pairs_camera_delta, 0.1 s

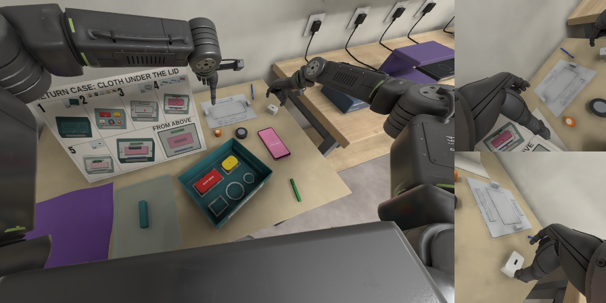R 205 -224 692, -6 49 87, -74 -61 29, 39, tips 13 4 104, 13 75 105, 5 36 62, -9 34 55, -18 33 50. L -49 -194 518, 0 54 84, 12 83 -54, 81, tips 13 10 103, 18 -89 104, 3 -90 105, -11 -90 102, -24 -88 86. Base. Camera 1350, 0 -54 -84

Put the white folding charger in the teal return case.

R: position x=+1 y=+3 z=+4 rotation rx=+0.2 ry=+0.1 rz=+0.2 grip=+1 thumb thumb_x=+0 thumb_y=+0 thumb_z=+0 index index_x=+0 index_y=+0 index_z=+0 middle middle_x=+0 middle_y=+0 middle_z=+0 ring ring_x=+0 ring_y=+0 ring_z=+0 little little_x=+0 little_y=+0 little_z=+0 | L: position x=+0 y=+0 z=+0 | base forward=+0 left=+0 turn_left=+0.0
